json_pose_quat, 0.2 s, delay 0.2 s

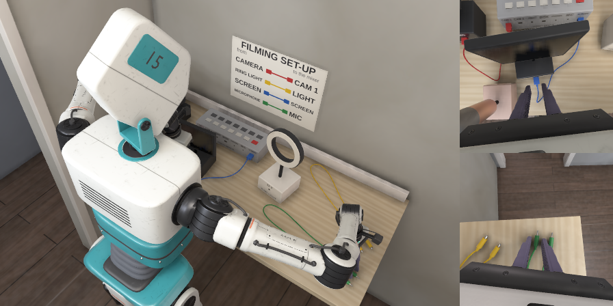R 394 -570 796, -6 -28 -96, -98 21 0, 27. L 391 154 913, 24 3 -97, 9 -100 0, 29. Base. Camera -405 -581 2049, 58 38 -72, 56 -82 2
{"right": {"position": [0.394, -0.570, 0.796], "rotation": [0.115, 0.624, -0.768, 0.092], "gripper": 0.027}, "left": {"position": [0.391, 0.154, 0.913], "rotation": [0.007, -0.992, -0.045, -0.120], "gripper": 0.029}, "base": [0.000, 0.000, 0.000]}

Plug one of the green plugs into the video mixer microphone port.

{"right": {"rotation": [0.115, 0.623, -0.769, 0.092], "gripper": 0.000}}
